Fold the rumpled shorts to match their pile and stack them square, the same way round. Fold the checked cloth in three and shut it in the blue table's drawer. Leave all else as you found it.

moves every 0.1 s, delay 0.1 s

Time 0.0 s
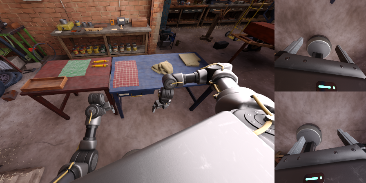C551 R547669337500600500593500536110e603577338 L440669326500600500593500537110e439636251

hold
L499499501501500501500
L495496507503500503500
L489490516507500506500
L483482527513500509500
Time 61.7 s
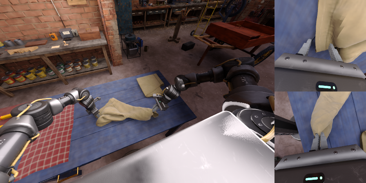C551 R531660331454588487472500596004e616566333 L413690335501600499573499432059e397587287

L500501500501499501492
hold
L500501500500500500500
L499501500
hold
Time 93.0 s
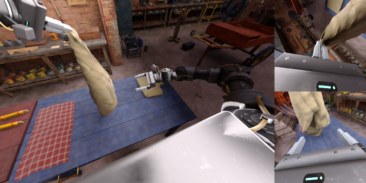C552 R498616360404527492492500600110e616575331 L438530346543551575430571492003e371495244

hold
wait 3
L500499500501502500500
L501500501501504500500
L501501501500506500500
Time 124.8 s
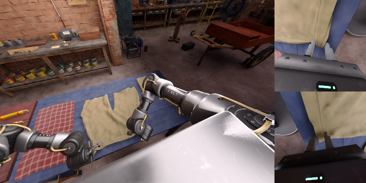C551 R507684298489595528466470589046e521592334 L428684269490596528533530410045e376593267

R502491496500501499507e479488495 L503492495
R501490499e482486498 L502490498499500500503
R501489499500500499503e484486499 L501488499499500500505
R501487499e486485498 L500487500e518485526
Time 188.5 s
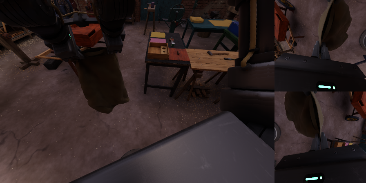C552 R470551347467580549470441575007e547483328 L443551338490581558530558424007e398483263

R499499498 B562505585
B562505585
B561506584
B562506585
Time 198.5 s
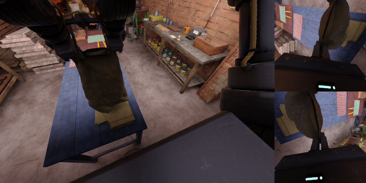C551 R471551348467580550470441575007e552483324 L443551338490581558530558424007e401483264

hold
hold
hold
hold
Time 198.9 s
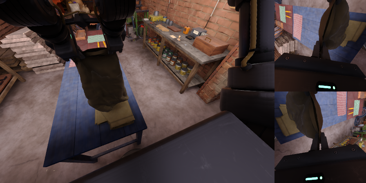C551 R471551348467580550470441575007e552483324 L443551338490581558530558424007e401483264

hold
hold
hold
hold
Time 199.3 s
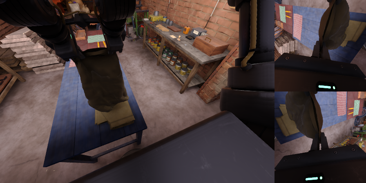C551 R471551348467580550470441575007e552483324 L443551338490581558530558424007e401483264

hold
hold
hold
hold
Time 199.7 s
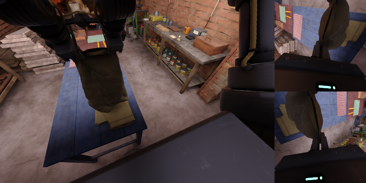C551 R471551348467580550470441575007e552483324 L443551338490581558530558424007e401483264

hold
hold
hold
hold
R500500495 L500499495500500500500
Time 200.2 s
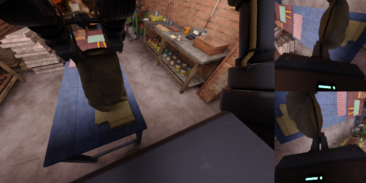C552 R471551347467580550470441575007e552483324 L443551338490581558530558424007e401483264

R500500489499500500500e498492491 L500500489
R500500482e497486485 L500500482499500500500
R501499477499500499500e496487485 L499499477498500499500
R501500474498500499500e495491488 L499499474
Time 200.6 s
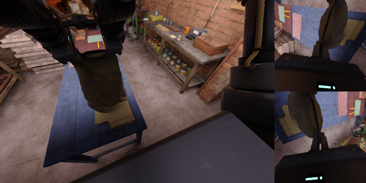C551 R471551340467581549470442576007e551479319 L443551330491582556530556423007e399482261

R501502474498501499500 L499501474498500499500
R501503476498501499500 L500503476
R502503477498500499500 L500503478498501500500
R502503479498500499500 L500503479498501500500
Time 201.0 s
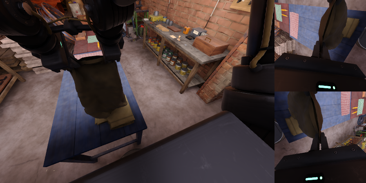C552 R471553330469583547470445578007e548476315 L443552321492583555530554421007e396480257

R502503480498500499500 L500503480497500499500
R501504482498501499500 L500503482
R501504484498501499500 L500504484498500499500
R501505487498500499500 L500505487498500500500
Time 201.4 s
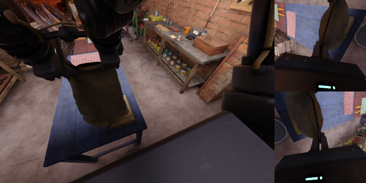C551 R471554324470584545471447580007e546475313 L444554314493585552530552420007e394480254

R502505489497500499500 L500505489497500500500
R502506492497500499500 L501506492497500499500
R502506494498501499500 L501506494498501499500
R501508496499500499500 L500508496
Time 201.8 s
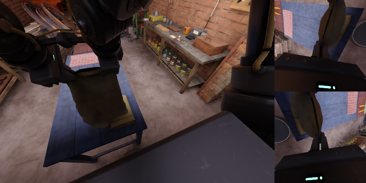C552 R472557319471586542471450582007e544475313 L444557311495587550530549418007e393480254

R501509498499500499500 L500510497499500500500
R501514499 L500514499e502503507
R502518501 L501518500e503504509
R503519502 L502519501
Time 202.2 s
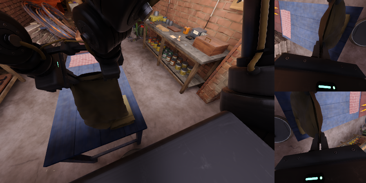C551 R472563319472586542470451582007e541478315 L444563310495587549530548418007e393482257

R503518502 L502518501
R502516503499500500500e496506506 L501515503499500500500
R501513505 L500513505
R501512508499500499500 L500512507499500500500
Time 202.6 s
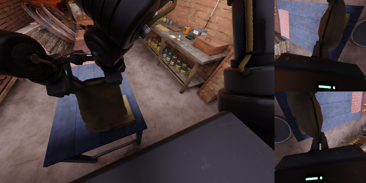C551 R472569321472587541470452582007e539480318 L445569312495587548530548417007e394485262

R500511510 L499512510499500500500
R500510513499500500500 L498511513
R499510516499500500500 L498510515499499500500
R499510517 L498510516
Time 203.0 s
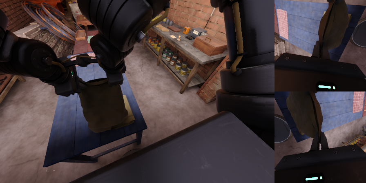C551 R472574326472587540470453583007e539485322 L444574317495588547530546417007e394489266

R499510518499500499500 L497510517499500500500
R498509518 L497510517
R497509519 L496509518499500499500
R498508520499500500500 L496509519
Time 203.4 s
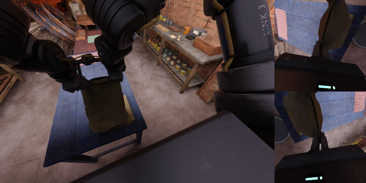C551 R471578333473588539470454584007e540490327 L443578324496589546531545416007e393494271

R498509520 L497509519e502509509
R499509519 L498509519499500500500
R499508517500500499500 L498508517
R499504511 L498505510
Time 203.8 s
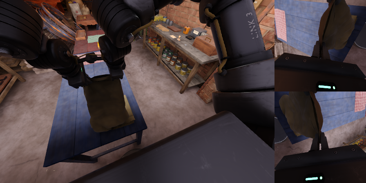C552 R470581340473589538470455584007e541494331 L442581331496589545530544415007e393498274

hold
L499500500
hold
R502500500
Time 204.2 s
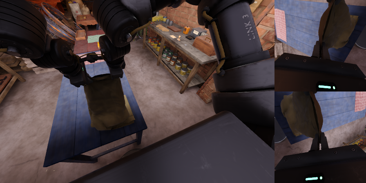C551 R470581341474589538469455584007e541495332 L442581332496589545531544416007e393499275

R501503505 L500502504
R500506511499500500500 L499506510
R499508515 L498509514499499500500
R499509517499500500500e503508506 L498510516
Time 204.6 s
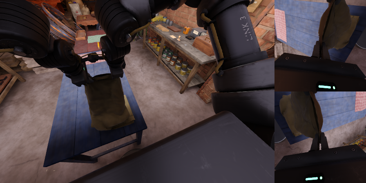C551 R469584345474589537469456584007e541497334 L442584336496590544531543415007e394501277

R500510516 L499509515499500500500
R500509515 L499509514
R500508515500500500500 L499508515
R500508516499500500500 L499509516
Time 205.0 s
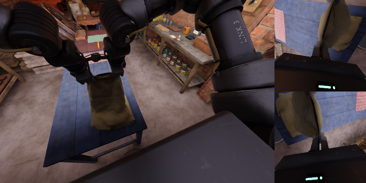C551 R469587351474589536469456585007e542501336 L441587342497590544531543415007e395505281

R500509517 L499509516499500500500
R500509517 L499509515
R500509516500500499500 L499509515
R500508515 L499508515e505507507
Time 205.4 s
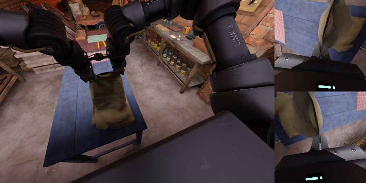C552 R469591358474590535469458585007e543505339 L441592349497590543531542414007e397509284

R500508515499500499500 L498508515500499499500e506506507
R500508516 L499508515
R500509516 L499509515499500500500
R499509516 L499509515
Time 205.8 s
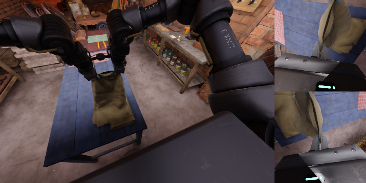C551 R468595364475590534469459586007e542509341 L441596355497591542531541414007e399512287

R499508516 L498508515499500500500
R499508515499500500500 L498508514
R499508515 L498508514
R499508515e497506502 L498509514
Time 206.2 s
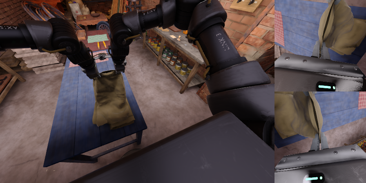C551 R468599371475591534469460586007e542513343 L440599361497591541531540414007e402516290

R498509515 L497508515499500500500
R498509515 L497508515
R498509515 L497509514
R497508515 L497509514
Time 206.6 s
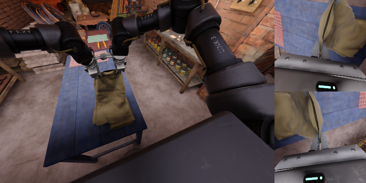C552 R467602376475591533469460586007e540516344 L439602367498592540531539413007e405520293

R497508515499500500500 L496509514
R497508515 L496509514
R497508515 L496508515
R497509515 L496508514
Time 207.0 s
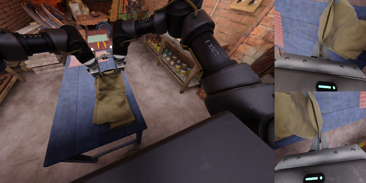C551 R465606383475591532469461587007e538520345 L437607374498592540531539413007e408524295

R496509515 L495509514
R496508514 L495509514
R496508514 L495509514
R496508515 L495508514
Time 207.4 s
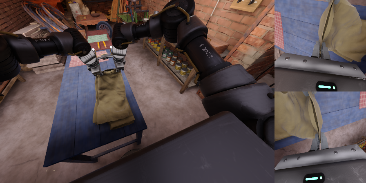C551 R463610388475591532469461587007e535525345 L436610379498592540531539413007e411529298

R496509515 L495508514
R496509515 L495509514
R496508514 L495508513
R496507513501500500500 L495508512
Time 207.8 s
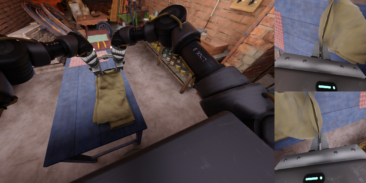C552 R461614395475591532469461587007e531530345 L433614386498592540531539413007e416534300

R496505510 L496506510
R498504507 L497504507
R499502504 L498502504
hold
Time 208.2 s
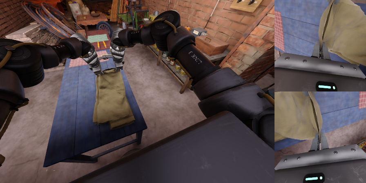C552 R460616398475591533469460586007e528532345 L432616389498592540531539413007e419538302

hold
hold
hold
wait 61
R502500496 L501500495
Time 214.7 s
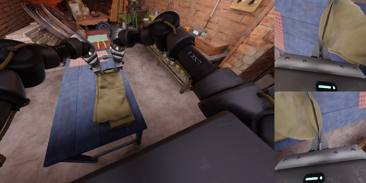C551 R460616398475591533469460586007e528532345 L432616389497591540531539413007e419538302

R504500492e504493500 L503500491
R505500486499500499500 L505500485499500499500e489490496
R506500481 L505500481
R508500478 L507500478499500499500
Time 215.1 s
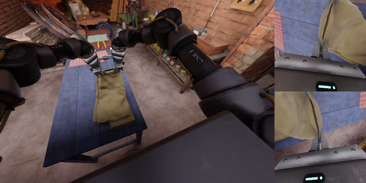C552 R462616393475591532469461587007e531529345 L434616383498592540531538413007e415534300

R509501477498500500500 L508501477498500499500
R509502477 L508502476
R509504476498500499500 L508503476498500500500
R509503476498499499500 L508503476
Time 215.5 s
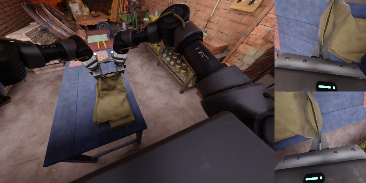C552 R465617384475592531469462587007e536527346 L437617375499592538531537412007e408532297

R509503476 L508503476498499500500
R509504477499500499500 L507503476498499499500
R509504478498500499500 L507504477498500499500
R508506477e504496500 L507506477e494497497
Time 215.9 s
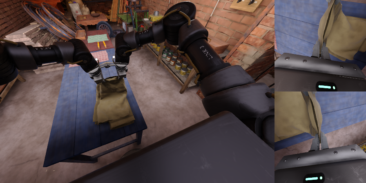C551 R468618375476593529468464588007e540527347 L441618365499593537532535412007e404531296

R508507478498500499500 L507508477498500500500
R508509478 L507509477
R508510478 L507511477498500499500
R508512478499500499500 L507512478
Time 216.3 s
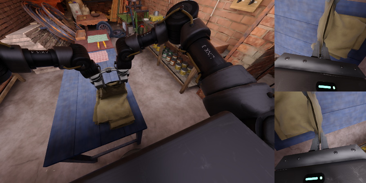C551 R472622364477593527468466588007e541527348 L444622355500594535532533411007e402531295

R508513479498500499500 L507512479498500500500
R508514479 L507513479498500500500
R508514479498500499500 L507514479
R508514480 L507515479498500500500
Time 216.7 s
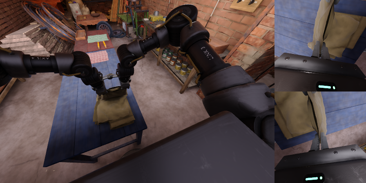C551 R475627357477594526468468589007e541530348 L447627347501594533532531411007e400534295

R508514480498500499500 L507515479e502505502
R508515480 L507515480498500499500
R508515481e497508501 L506515480
R507516481499500499500e494507500 L506516480498499500500
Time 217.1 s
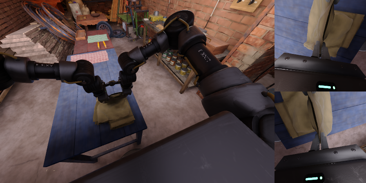C551 R478633348478595524468470590007e541534349 L450633339501595531533529410007e400537295

R507516481498500499500 L506516480498500500500
R507517481 L506517481
R507518482498500499500 L506518482498500500500
R507519482 L506518482
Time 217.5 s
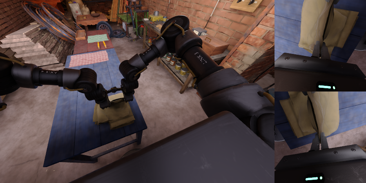C551 R480640341479595522467472590007e539538349 L453640331502595530533528410007e401542296

R507519483 L506519483498500499500
R506519484499500499500 L505519484
R506519486498500499500 L504520485498500500500
R505520487 L504520486
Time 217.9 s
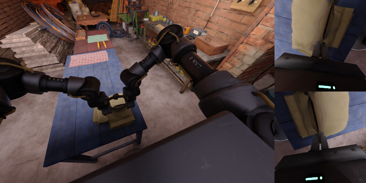C551 R483648334480596521467474591007e537545349 L455647324503596528533526409007e402549297

R505521488e495518500 L505521487498499500500e505516503
R505522488498500500500e496517499 L504522488e505517501
R504522489498500499500 L503522489498500499500e502517500
R503521492 L503521490e501516500
